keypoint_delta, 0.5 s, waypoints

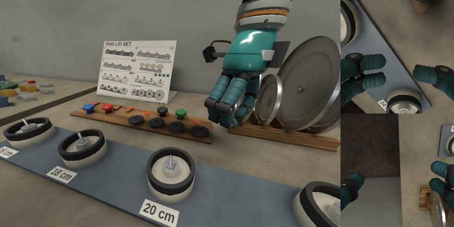R 463 -104 -32, -1 100 0, -95 -1 30, 80, tips 0 -49 145, 12 48 147, -12 48 147. L 118 128 200, -3 100 -6, 80 6 59, 29, tips 0 26 130, 12 -20 131, -12 -20 131. Base. Head 18 29. Camera 234, 0 48 88, 100 0 0

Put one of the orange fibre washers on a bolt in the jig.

R500500500504500498496500501t500500500i500501500m500501500 L477504564501499500507502512t500496500i500502499m500503500 B500500500 E499500
